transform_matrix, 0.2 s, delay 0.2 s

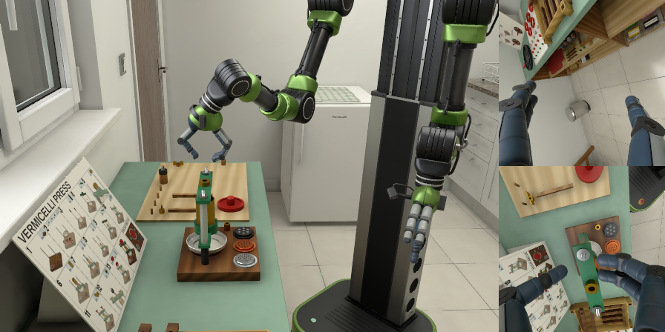R 638 -170 260, 1 -2 -100, -67 74 -3, 38, tips 0 -28 129, 12 27 131, -12 27 131. L 473 365 168, 67 24 -70, -66 -24 -71, 126, tips 0 75 145, 12 -74 147, -12 -74 147. Base. Camera 1292 731 683, -62 -69 -37, -74 67 1
right matrix: -0.740 -0.673 0.015 0.638 -0.673 0.739 -0.024 -0.170 0.005 -0.027 -1.000 0.260; gripper: 0.038; thumb: 0.000 -0.028 0.129; index: 0.012 0.027 0.131; middle: -0.012 0.027 0.131
left matrix: 0.339 -0.661 0.670 0.473 -0.941 -0.236 0.243 0.365 -0.003 -0.713 -0.702 0.168; gripper: 0.126; thumb: 0.000 0.075 0.145; index: 0.012 -0.074 0.147; middle: -0.012 -0.074 0.147
base: 0.000 0.000 0.000

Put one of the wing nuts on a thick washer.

right matrix: -0.740 -0.673 0.013 0.638 -0.673 0.739 -0.024 -0.170 0.007 -0.027 -1.000 0.266; gripper: 0.041; thumb: 0.000 -0.030 0.132; index: 0.012 0.030 0.133; middle: -0.012 0.029 0.133
left matrix: 0.339 -0.660 0.670 0.473 -0.941 -0.236 0.244 0.365 -0.003 -0.713 -0.701 0.167
